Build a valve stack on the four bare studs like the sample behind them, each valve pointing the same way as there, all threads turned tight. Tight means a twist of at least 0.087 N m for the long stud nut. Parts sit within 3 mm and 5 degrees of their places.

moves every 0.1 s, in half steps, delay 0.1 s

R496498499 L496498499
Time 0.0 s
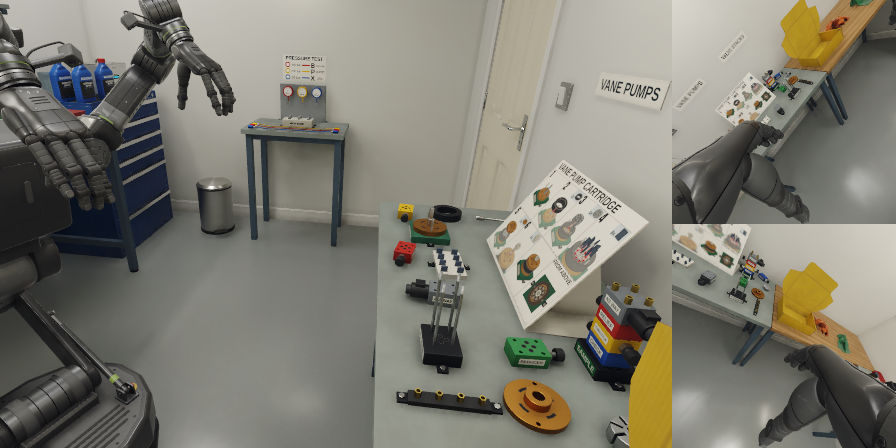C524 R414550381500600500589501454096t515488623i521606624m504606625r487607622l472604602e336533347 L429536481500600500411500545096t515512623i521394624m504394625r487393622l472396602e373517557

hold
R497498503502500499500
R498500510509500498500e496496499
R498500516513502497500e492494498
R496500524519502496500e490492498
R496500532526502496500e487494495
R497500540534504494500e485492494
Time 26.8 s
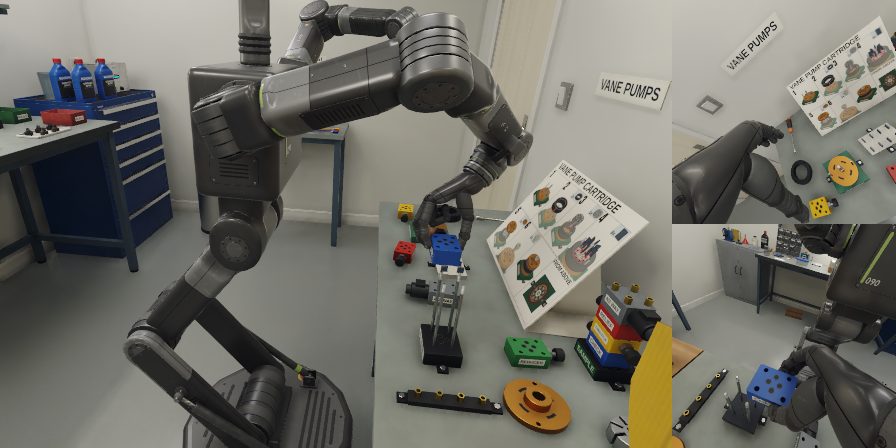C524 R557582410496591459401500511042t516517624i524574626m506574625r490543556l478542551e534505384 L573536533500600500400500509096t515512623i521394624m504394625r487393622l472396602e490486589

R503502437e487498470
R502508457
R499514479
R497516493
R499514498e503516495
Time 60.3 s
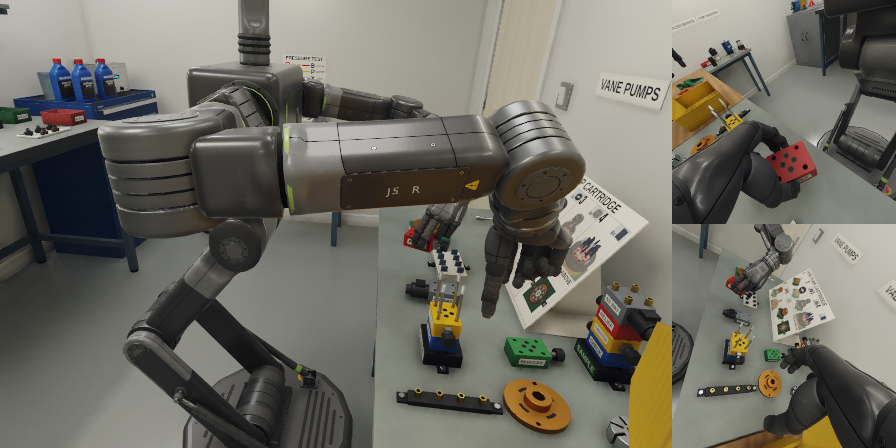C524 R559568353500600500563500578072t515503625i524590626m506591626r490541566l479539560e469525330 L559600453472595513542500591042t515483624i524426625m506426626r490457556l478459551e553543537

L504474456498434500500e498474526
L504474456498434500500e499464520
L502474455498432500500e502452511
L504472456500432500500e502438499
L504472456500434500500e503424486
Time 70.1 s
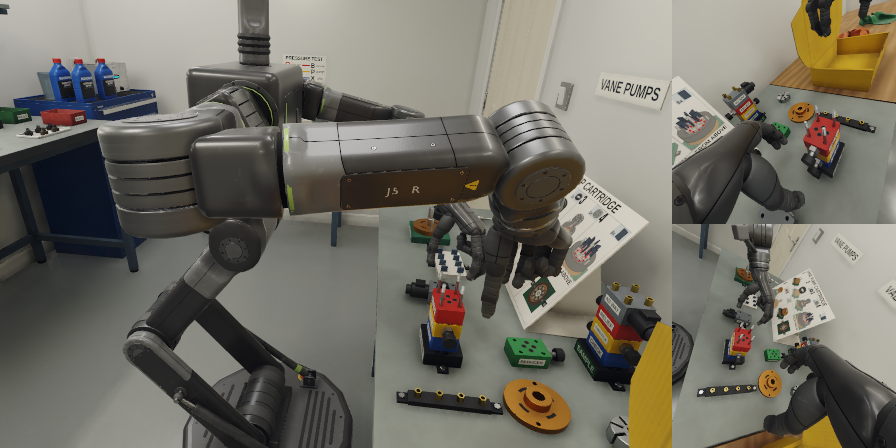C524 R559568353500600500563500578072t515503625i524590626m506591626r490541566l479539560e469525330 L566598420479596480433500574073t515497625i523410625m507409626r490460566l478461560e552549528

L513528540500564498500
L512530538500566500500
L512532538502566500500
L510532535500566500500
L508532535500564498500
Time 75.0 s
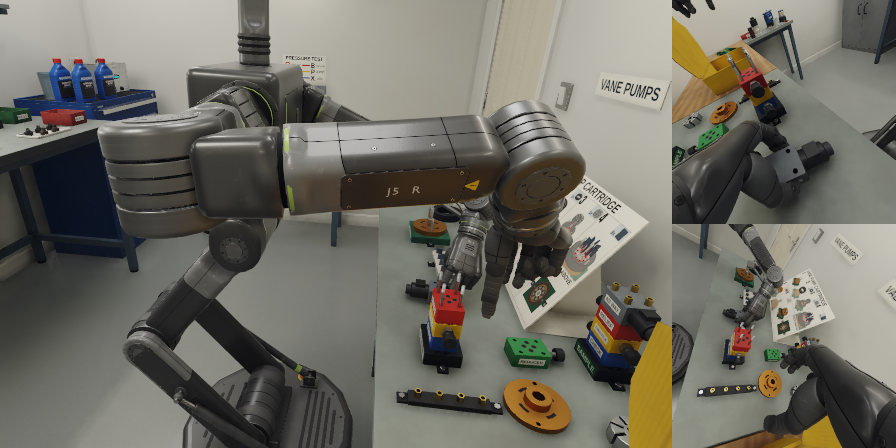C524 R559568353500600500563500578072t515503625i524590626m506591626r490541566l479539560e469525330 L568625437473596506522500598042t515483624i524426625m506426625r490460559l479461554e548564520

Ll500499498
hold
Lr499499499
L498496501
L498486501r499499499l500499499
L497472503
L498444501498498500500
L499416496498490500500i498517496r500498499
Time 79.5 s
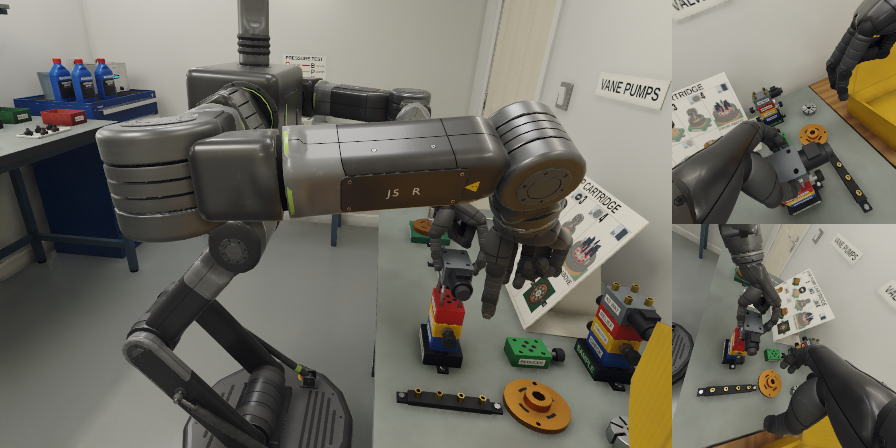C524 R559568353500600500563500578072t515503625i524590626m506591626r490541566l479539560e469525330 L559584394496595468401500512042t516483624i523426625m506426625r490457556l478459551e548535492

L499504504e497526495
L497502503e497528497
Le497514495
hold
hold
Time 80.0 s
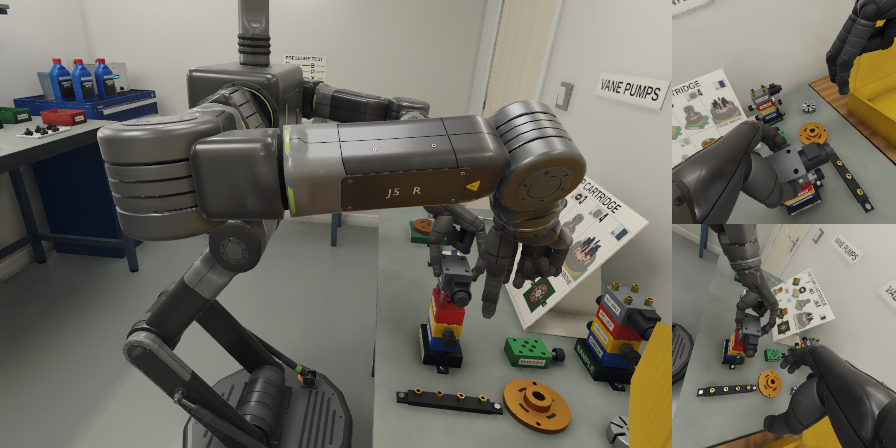C524 R559568353500600500563500578072t515503625i524590626m506591626r490541566l479539560e469525330 L559586394496595468401500512042t516483624i523426625m506426625r490457556l478459551e548540492

hold
L497510503
L497528503t502468491m500515496
L497540503500500498500e493538496
L497534503e491544496
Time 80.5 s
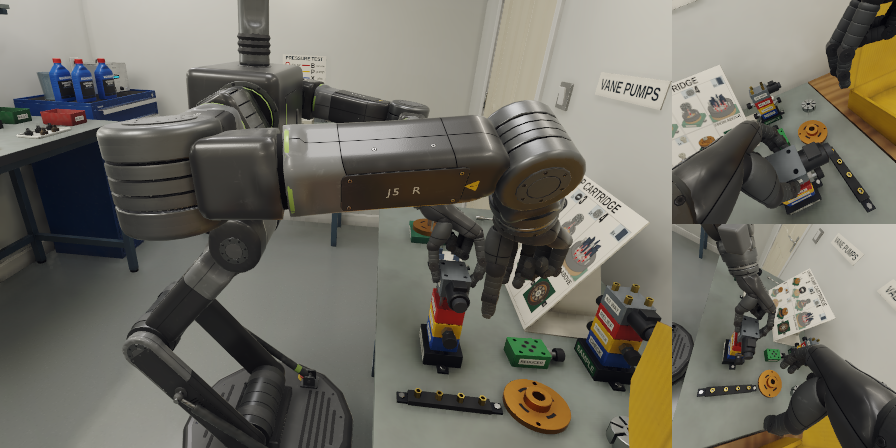C524 R559568353500600500563500578072t515503625i524590626m506591626r490541566l479539560e469525330 L559591394496595468401500512042t515483624i523426625m506426625r490457556l478459551e547543492

L497522503
L499510504
L499500504
hold
hold
hold
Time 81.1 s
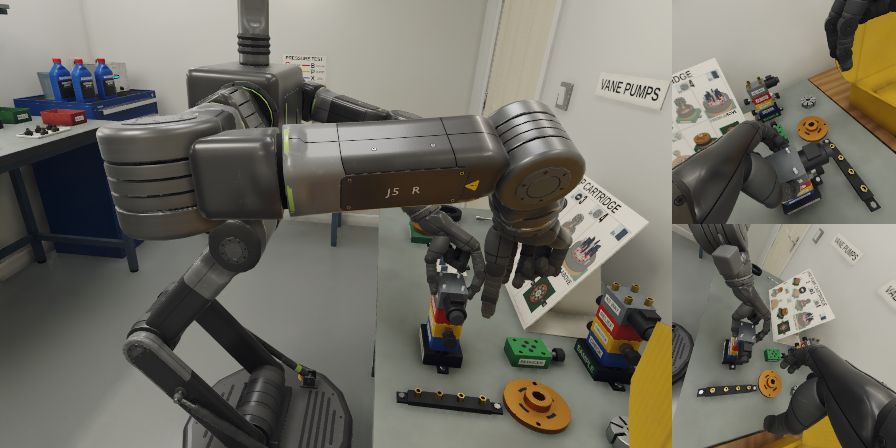C524 R559568353500600500563500578072t515503625i524590626m506591626r490541566l479539560e469525330 L559595394497595468401501512042t515483624i523426625m506426625r490457556l478459551e547548492

Rt500498500i499503500m500494499
Rt500494500i496508500m499477491
Rt500488499i494512499m499458469
Rt500487498i493512498m500462455
Ri495507498
hold
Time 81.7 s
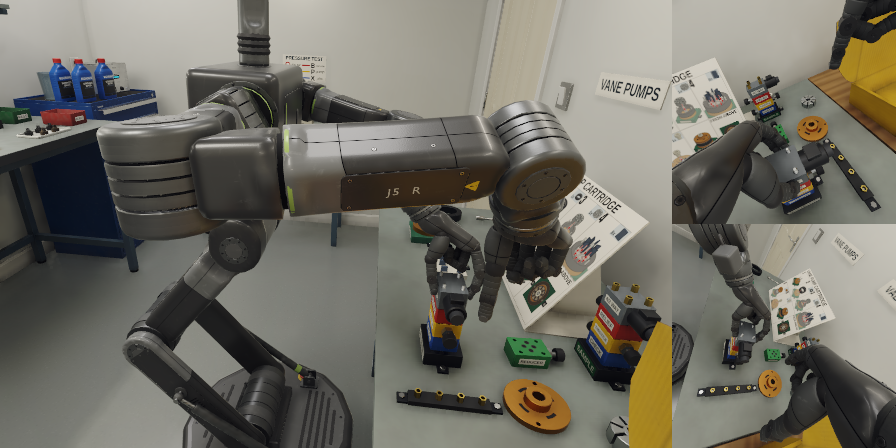C524 R559568353500600500563500578070t515490623i516605624m506544582r490541566l479539560e469525330 L559595394497595468401501512042t515483624i523426625m506426625r490457556l478459551e547548492

Rm501498493
Rm500500495
hold
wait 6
Rt500506502i499494502 L497492503t503472494i499515497m500514496
Rt500513502i499486502 L497496503t501488498i499506499m500506498
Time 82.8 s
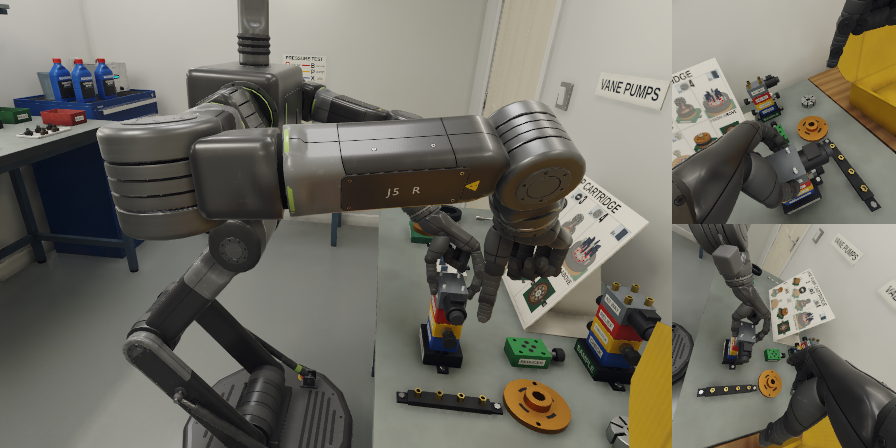C524 R559568353500600500563500578071t515488623i515605624m506544574r490541566l479539560e469525330 L559595394497595468401501512042t515483624i523426625m506426625r490457556l478459551e547548492

Rt500517501i500483501 Lt500501500i500499500m499500500
Lt500501500m500499500
Rt500510500i500491500 Lt500501500i500498500m500498500
Rt500511500i500489500 Lt500501500i500498500m500498500
R499504504500498500500t500514500i500487500 Lt500504500i500496500m500496500
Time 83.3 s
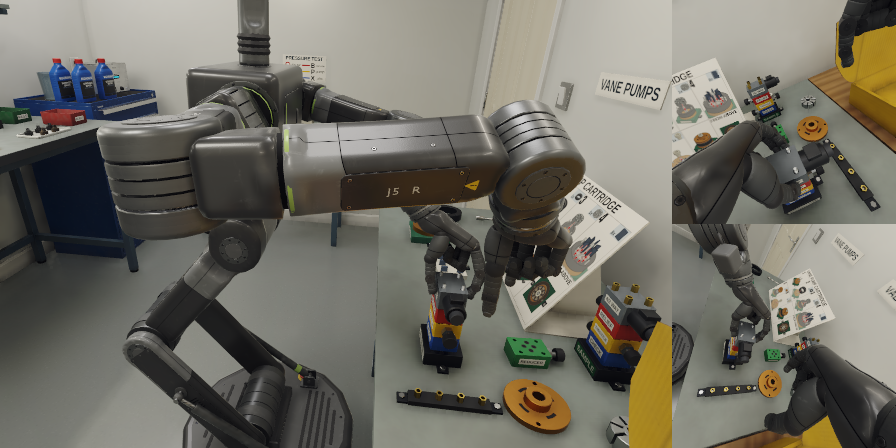C524 R559568353500600500563500578041t515508624i515585625m506544574r490541566l479539560e469525330 L558595394497595468401501512047t515486625i523424626m506424626r490457556l478459551e547548492

R501514506500496500500t500511500i500488500 L500496502t500508500i500491500m500491500r500501502l501502503
R504524509500494500500t500509500i500488500 L499488506t500511500i500487500m500487500r500502506l501502505
R506530510500492500500t500508500i500489500 L500478510i500490500r500502504l500501504
R507538512500490500500t500509500i500494500 L500458518t500504500r500501506l500500502
R509548514498486500500t500501499i500497499 L503440531r500501505l500500502
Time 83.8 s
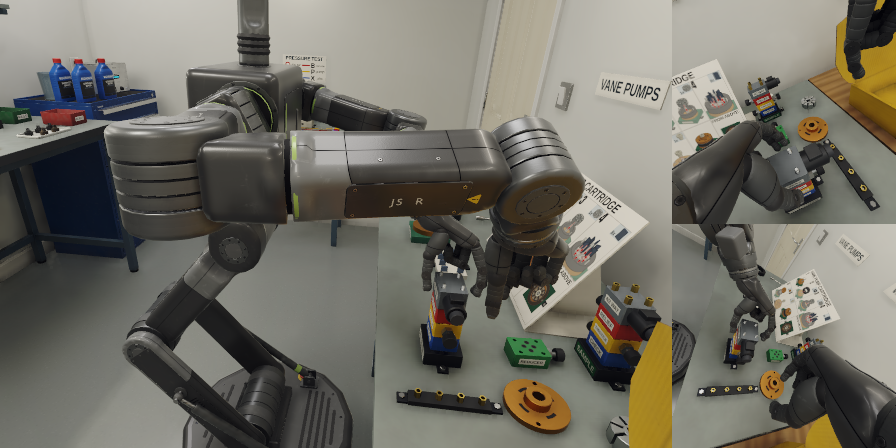C524 R559573354500600501560500580016t515524625i515566626m506544574r490541566l479539560e472525331 L558592395497595468401501512072t515497625i523410626m506410626r490459560l478460555e547546493

R510556517498484500500t500502499i500496499m500500499r500500498l500500498 L505438557502500499500r500501505e521464542
R510562517500484498500t500503500i500499500m500500501r500499500l501500500 L507452584506500499500r500500502
R512564519500484498500t500503500i500499500m500500499r500500499l501500499 L508466603509500498500r500500501l501500502
R512564517500482500500i500499500m500500498r500500499l500500499 L511476611511500498500
R512562519500482500500t500501500i499500500m500500501r500500501l500500501 L510482615510500500500e516482590
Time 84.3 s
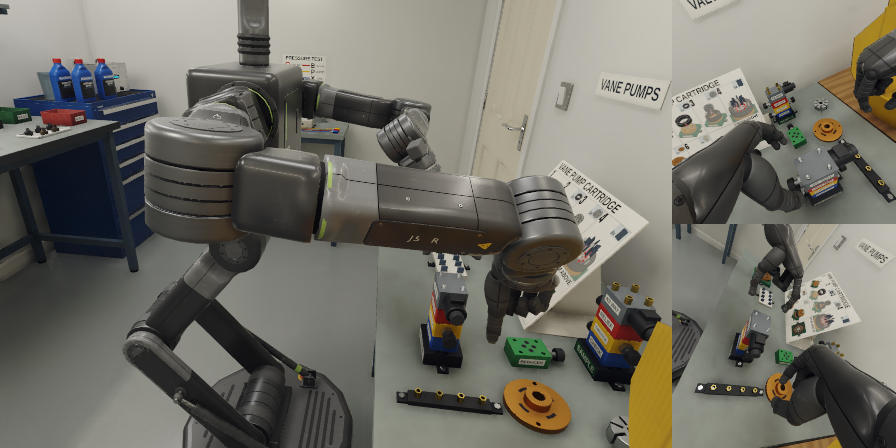C524 R562588357500600500549500587010t515529624i515564625m506544573r490540565l479539559e479527332 L560581412498596471401502512073t515497625i523410626m506409626r490460566l479461558e553540509

R510562517500482500500t500502500i500499500m500500501r500500501l500500501 L510486615510500500500l500500501e511480593
R510564517499484498500i500499500m500500499r500500499l500500499 L510486615510500500500e506482598
R510562517498484500500t500500501i500501500m500500501r500500501l500499500 L510484615511500498500e499482592
R510560517500484500500t500499500i500501500m500500501r500500501l500500501e544512515 L510484615513500499500e494482595
R510558517500484500500r500500501e544514515 L512482616513500499500e487482598
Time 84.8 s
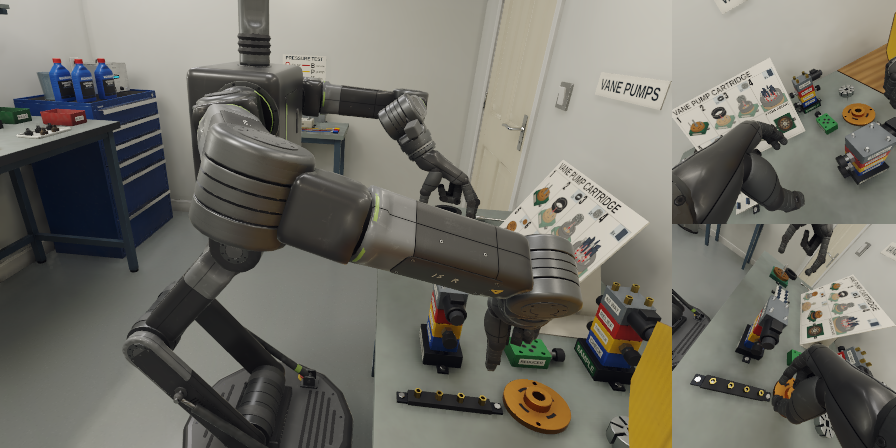C524 R566604361500600500536500593008t515530624i515563625m506543573r490540566l478539559e489530335 L563578439499598479401501511073t515497625i523410626m506409626r490460566l478461559e554536533

R507552514500486498500e536516515 L512482614510500500500e481482598
R505544512499490498500 L510482613510500500500e474484601
R503534507500494500500 L510484615510500500500e466484599
R501524504500496500500 L508484613510500500500e460486599
R500516502 L510484613511500498500e453484596
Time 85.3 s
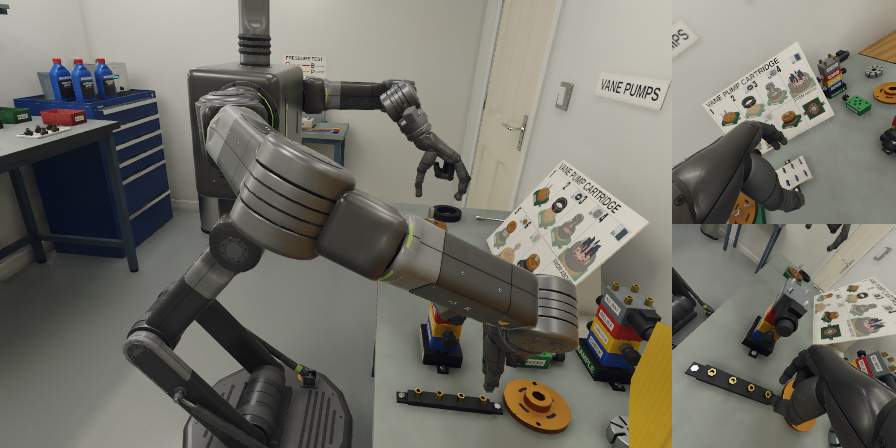C524 R567615363500600500527500596009t515530624i516564625m506543574r490540566l478539560e496533337 L566574467499599488401501512073t515497625i523410626m506409626r490460566l478461559e547532558

R499510504 L510484613511500498500
L512484616511500498500
R500500502 L511484611510498500500
L508486603510498500500
L506488586508500500500
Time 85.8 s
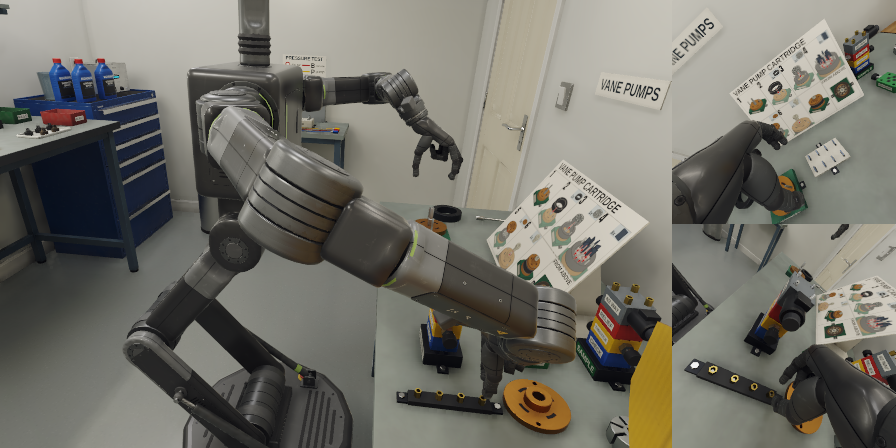C524 R568618364500600500527500596009t515530624i516564625m506543574r490540566l478539560e497534338 L569571494500600496401500511073t515497625i523410626m506409626r490460566l478461559e532530579

L504490563
L503494540504500499500
L502496519
hold
L498498501
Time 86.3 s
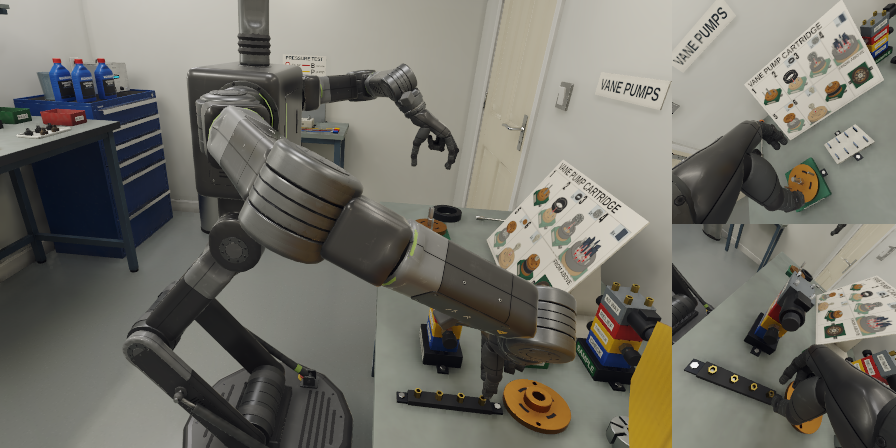C524 R568618364500600500527500596009t515530624i516564625m506543574r490540566l478539560e497534338 L570569505500600500401500511073t515497625i523410626m506409626r490460566l478461559e526530585

hold
hold
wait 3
R498496501 L500500500
hold
hold
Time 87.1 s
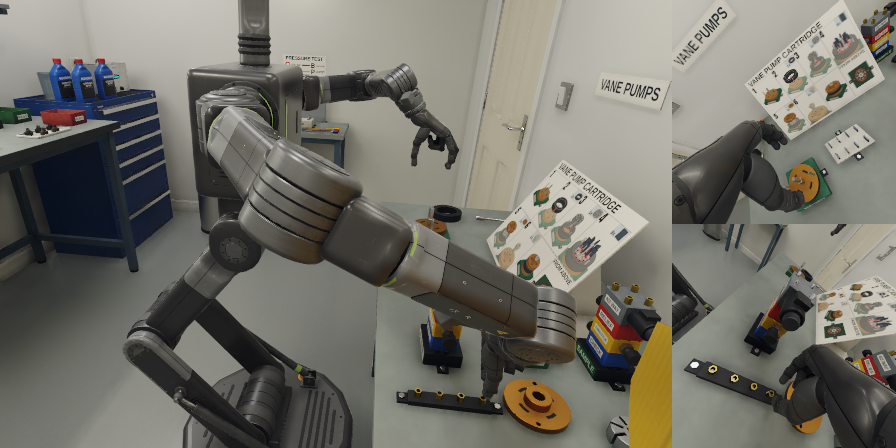C524 R567617364500600500527500596009t515530624i516564625m506543574r490540566l478539560e497534338 L570569505500600500401500511073t515497625i523410626m506409626r490460566l478461559e526530585

hold
R498504501500490500500
R498512501500480500500
R500524502500474500500
R500532500500474500500
R500530500498480500500
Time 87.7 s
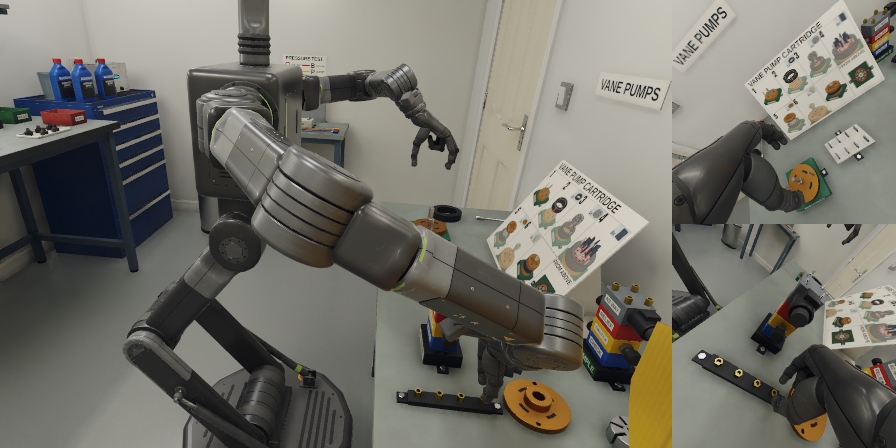C524 R568621364500600500514500599009t515530624i516564625m506543574r490540566l478539560e499536339 L570569505500600500401500511073t515497625i523410626m506409626r490460566l478461559e526530585

R500522500
R498510500
hold
hold
Rt500502500i500499500
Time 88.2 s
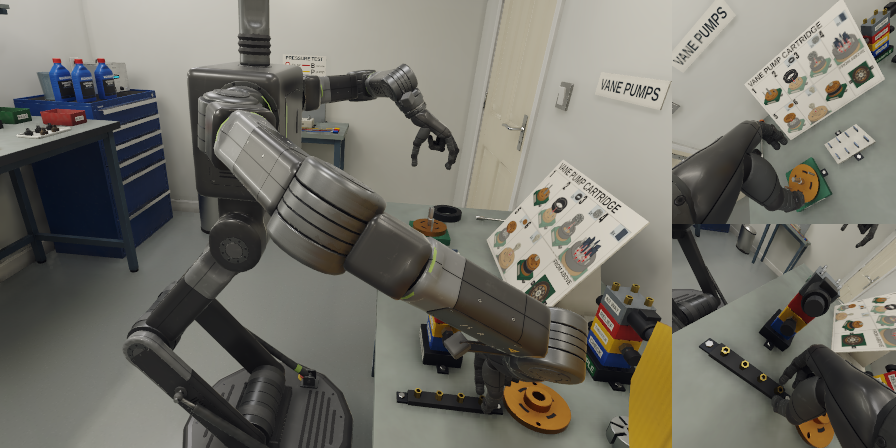C524 R568625363500600500508500600009t515530624i516564625m506543574r490540566l478539560e503539341 L570569505500600500401500511073t515497625i523410626m506409626r490460566l478461559e526530585

R498498500501500502500t500504500i500496500
hold
Rt500504500i500496500
Rt500503500i500496500
Rt500503500i500496500
Rt500503500i501496500
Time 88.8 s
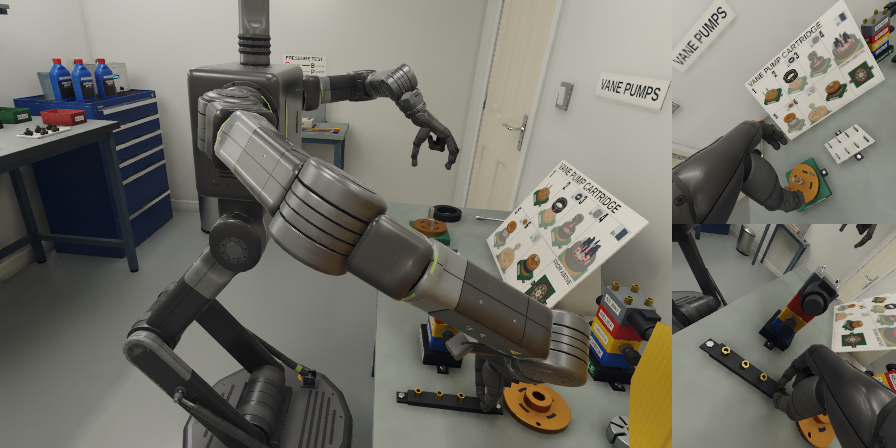C524 R568625363499600500508500600001t515535624i516558625m506543574r490540566l478539560e503539341 L570570505500600500401500511073t515497625i523410626m506409626r490460566l478461559e526530585

Rt500501499i500498499
Rt501506498i501494498m500500498r500500498l501500498
Rt501511496i501490496m500500497r500500497
Rt501512496i502489496m500500497r500500497l501500497
R498492501i502489496m500500497r500500497
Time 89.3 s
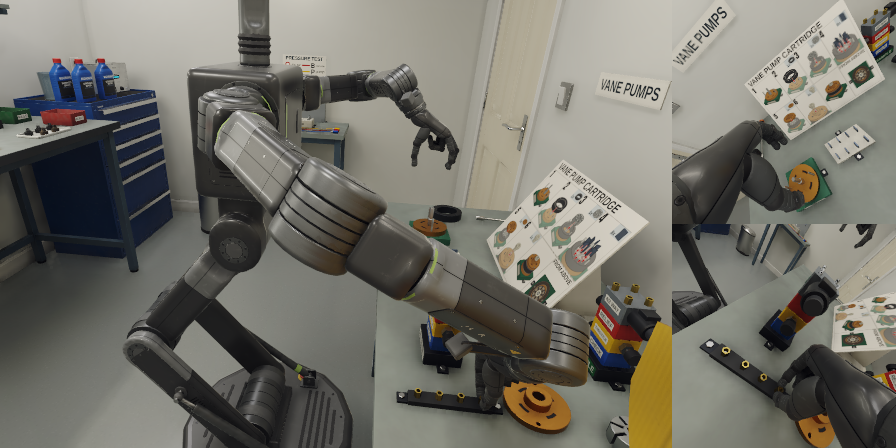C524 R567625363499600500508500600000t515536624i516556625m506544572r490540564l479539558e503539341 L570570505500600500401500511073t515497625i523410626m506409626r490460566l478461559e526530585

R498484501m500500497r500500497l501500497
R498462500500498500500m500500497r500500497
R501436496500492500500m500500497r500500497l500500498
R504408493500484500500t502511497m500500497r500500497l500500498
R502390490500474500500
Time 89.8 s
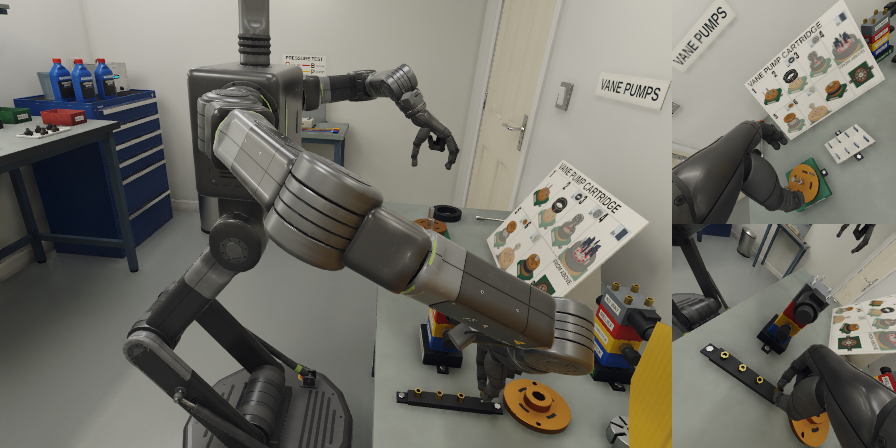C524 R568619363499600500506500600000t515536623i516556625m506544568r490540560l479539555e502537340 L570570505500600500401500511073t515497625i523410626m506409626r490460566l478461559e526530585

R501380496500456502500m500500497r500501498l500501498e518456510
R496378507500436502500e536454521
R491390529500416500500e550456532 Le500492500
R484408550500400500500m500501498r499501499l500501499e551460537
R478430567500390500500e554462542
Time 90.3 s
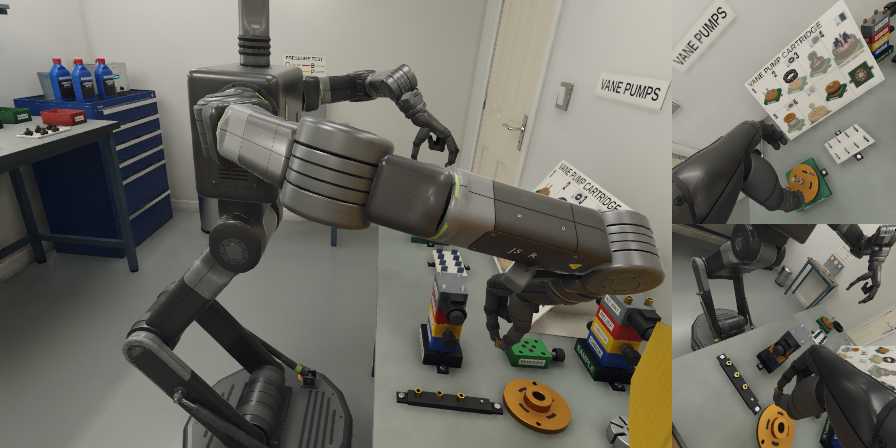C524 R567590364500600500458500591000t515536624i516556625m506544564r490541557l479541552e508525345 L570570505500600500401500511073t515497625i523410626m506409626r490460566l478461559e526529585

R473454578500388502500e551472543
R472472584500388502500r500501499l500501499e546478542
R471484588500386502500e543480543
R469492589500386500500e543478545
R466496591502388500500e542480547
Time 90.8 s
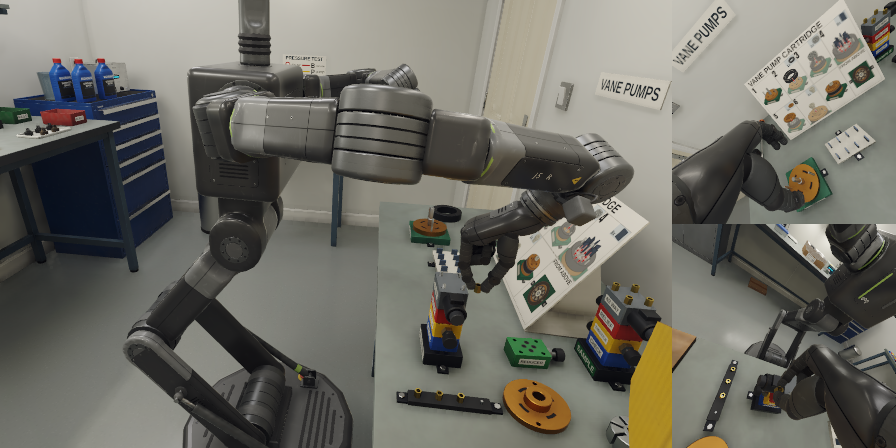C524 R561582383500600499402500520000t515537624i516556625m506545563r490542556l478542551e519519354 L571569505500600500401500511073t515497625i523410626m506409626r490460566l478461559e526529585

R469498585501396502500e538484546
R474500576502406500500e536472550
R478508557500430500500e525470541
R486512532500460500500
R493512511
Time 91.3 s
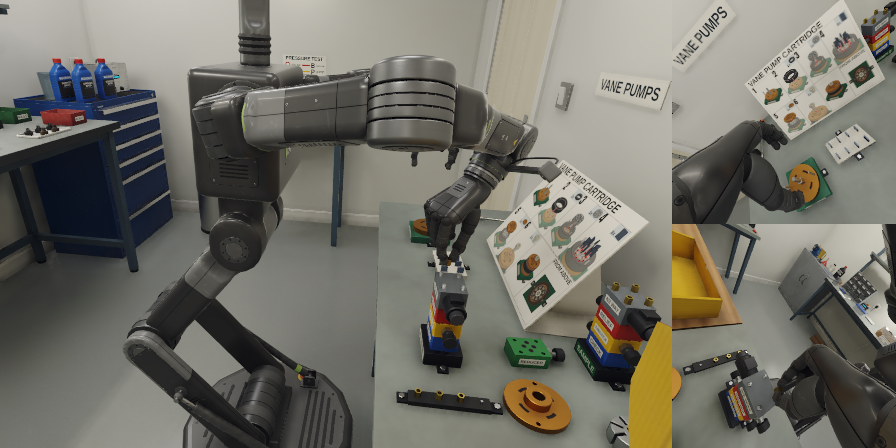C524 R555582401500600500415500447000t515537624i516556625m506545563r490542556l478542551e526513364 L570570506500600500401500511073t515497625i523410626m506409626r490460566l478461559e526529585

hold
R499502498500500500500
hold
hold
hold
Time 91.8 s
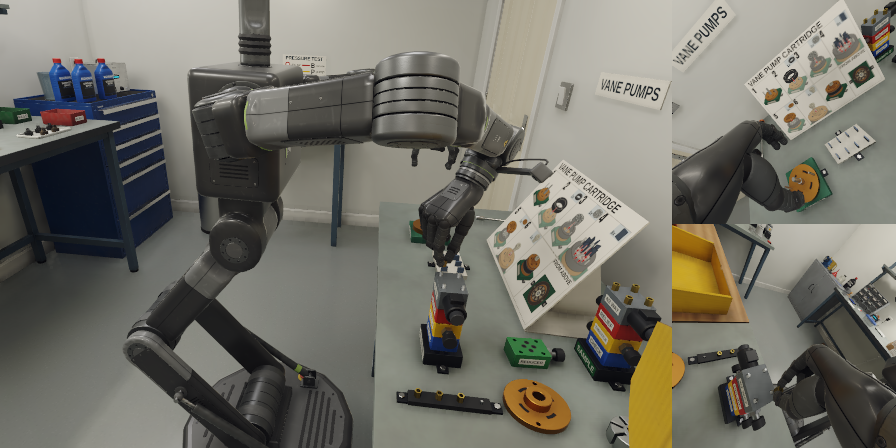C524 R555584402500600500417499444000t515537624i516556625m506545563r490542556l478542551e527514365 L570570506500600500401500511073t515497625i523410626m506409626r490460566l478461559e526529585

R496502499
R497506497
R495510497500500498500
R497510497
R496510499
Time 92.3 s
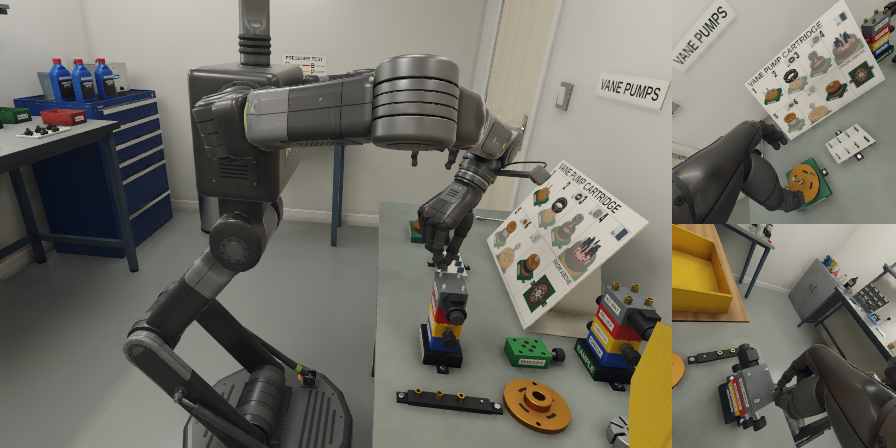C524 R555586401500600500417500444000t515537624i516556625m506545563r490542556l478542551e526515364 L571570506500600500401500511073t515497625i523410626m506409626r490460566l478461559e526529585

R498510500
R498508500
R498506500
R498504500
R498504500
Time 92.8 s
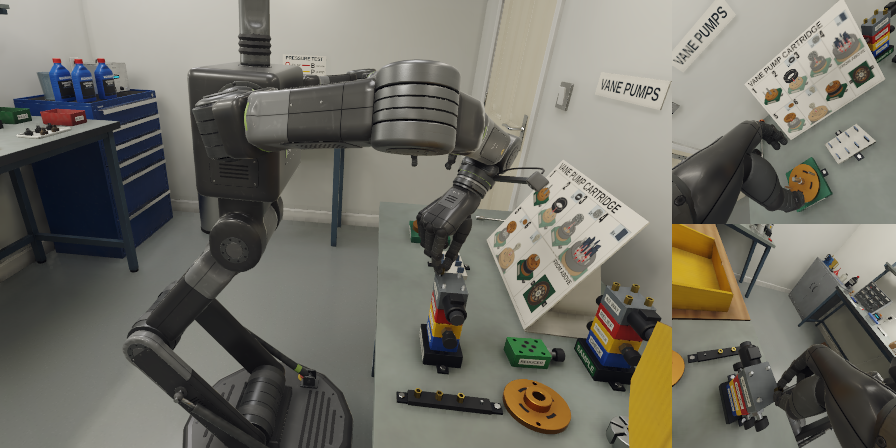C524 R555588401500600500417500444000t515536624i516556625m506545563r490542556l478542551e527516364 L570570506500600500401500511073t515497625i523410626m506409626r490460566l478461559e526529585

hold
R498498500
hold
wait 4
R499498498500510500500
R499500498502524500500
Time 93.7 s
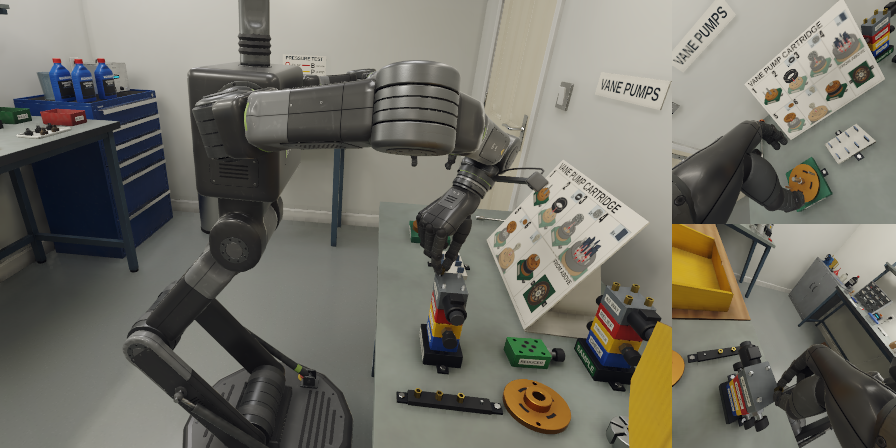C524 R555588401500600500416500446000t515536624i516556625m506545563r490542556l478542551e527516364 L570570506500600500401500511073t515497625i523410626m506409626r490460566l478461559e526529585

R498500500502546500500
R498500500500568500500t503510497i501490497r500501500
R498500500500596500500e480510473
R496500499500616498500
R496500499500626498500e451506445
